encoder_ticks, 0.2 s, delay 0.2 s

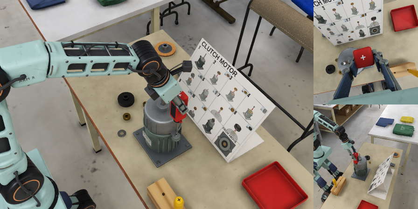R joints -11 4 -16 110 4 43 -7, 536 -25 339, 42 0 -91, 1 -100 0, 41. Torso joints 307. Base. Camera 141 -516 1130, 33 52 -79, 84 -54 0
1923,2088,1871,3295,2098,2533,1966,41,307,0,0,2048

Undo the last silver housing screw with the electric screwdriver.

1925,2098,1871,3302,2104,2521,1960,28,306,0,0,2048
